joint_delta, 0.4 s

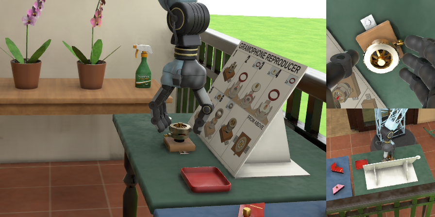R joints -2 53 -44 107 53 44 149, 605 -331 65, -1 0 -100, -74 67 1, 68, tips 0 -46 176, 30 44 178, 0 45 178, -30 44 178. Torso joints 480. Camera -1 -1462 453, 42 87 -26, 90 -42 5

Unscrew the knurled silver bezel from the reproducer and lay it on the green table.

R500500501500499500497485t500509500i500492500m500492500r500491500
